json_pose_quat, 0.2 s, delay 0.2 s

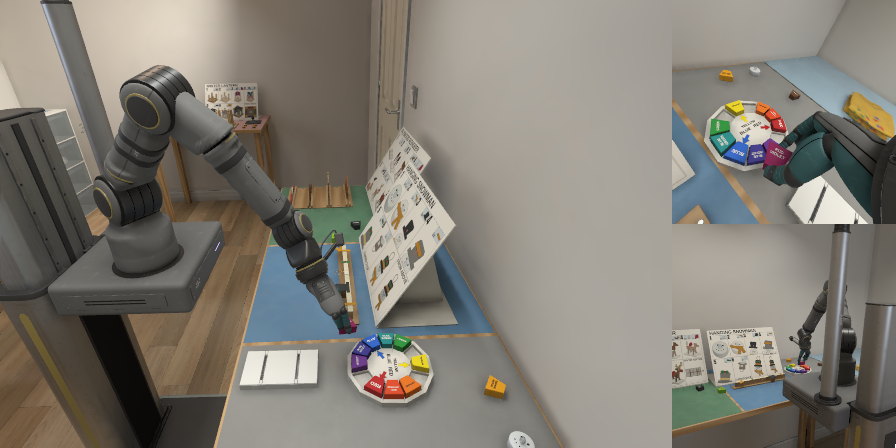R 501 -147 871, 31 18 -93, 28 -96 -9, 16, tips 13 18 104, 12 56 105, 5 37 53. Base. Camera 484 -692 1386, 0 88 -47, 100 -2 -2
{"arm": {"position": [0.501, -0.147, 0.871], "rotation": [0.069, -0.975, -0.131, -0.167], "gripper": 0.016, "thumb": [0.013, 0.018, 0.104], "index": [0.012, 0.056, 0.105], "middle": [0.005, 0.037, 0.053]}, "base": [0.000, 0.000, 0.000]}

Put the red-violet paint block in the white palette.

{"arm": {"position": [0.508, -0.188, 0.858], "rotation": [-0.038, -0.966, 0.157, -0.201], "gripper": 0.001, "thumb": [0.014, 0.032, 0.101], "index": [0.014, 0.043, 0.101], "middle": [0.005, 0.037, 0.054]}}
